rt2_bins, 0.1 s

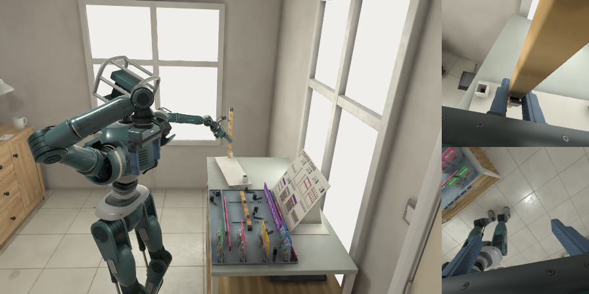R 333 -337 509, 1 0 -100, 0 -100 0, 110. L 269 754 184, 63 39 -67, 53 -85 0, 20. Base. Camera 825 -1090 933, -29 88 -38, 94 33 3

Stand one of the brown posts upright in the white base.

0 128 128 128 128 128 128 0 126 137 130 128 128 128 255 128 128 128
